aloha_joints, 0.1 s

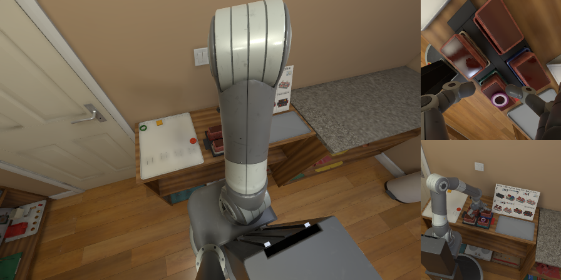R joints -13 16 -40 130 4 45 -4, 423 -157 125, 0 -1 -100, 70 -71 0, 51, tips 0 -39 160, 30 124 158, 0 36 163, -30 121 160. Torso joints 793. Base. Camera 5 132 789, 51 -19 -84, -34 -94 0
[-0.234, 0.277, -0.693, 2.262, 0.066, 0.791, -0.070, 0.34, 0.000, -0.039, 0.160, 0.030, 0.124, 0.158, 0.000, 0.036, 0.163, -0.030, 0.121, 0.160, 0.793, 0.000, 0.000, 0.000]

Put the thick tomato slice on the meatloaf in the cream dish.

[-0.269, 0.267, -0.639, 2.258, 0.051, 0.792, -0.119, 0.34, 0.000, -0.039, 0.160, 0.030, 0.125, 0.157, 0.000, 0.036, 0.163, -0.030, 0.126, 0.156, 0.793, 0.000, 0.000, 0.001]
